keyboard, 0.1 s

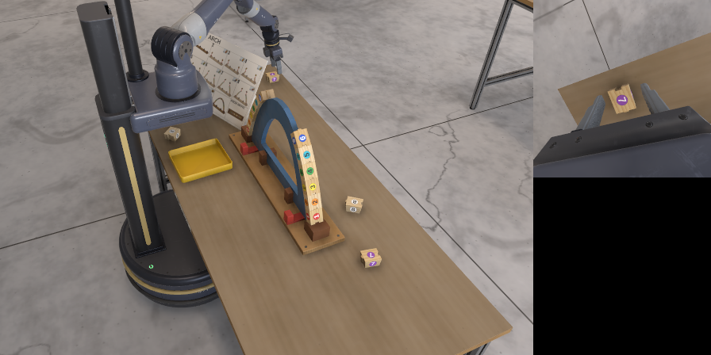R 54 1104 2005, 17 98 6, 35 -1 -94, 66. Base. Camera 1170, 0 67 74, 100 -1 0

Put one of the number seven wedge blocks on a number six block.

> a5 f3 q1
